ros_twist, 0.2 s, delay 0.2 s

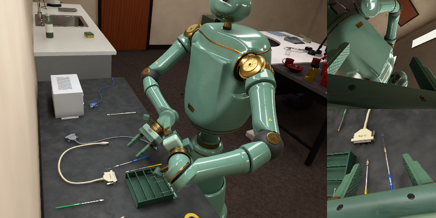R 444 79 71, 79 16 -60, 18 -98 -3, 74. L 381 308 304, -37 -93 -6, 53 -27 80, 110. Camera 760 968 816, -38 -79 -49, -92 37 11

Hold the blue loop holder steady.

right_twist: {linear: {x: 0.032, y: -0.007, z: -0.077}, angular: {x: 0.01, y: 0.06, z: -0.01}}
right_gripper: {position: 0.018}
left_twist: {linear: {x: 0.000, y: 0.000, z: 0.000}, angular: {x: 0.00, y: 0.00, z: 0.00}}
left_gripper: {position: 0.110}
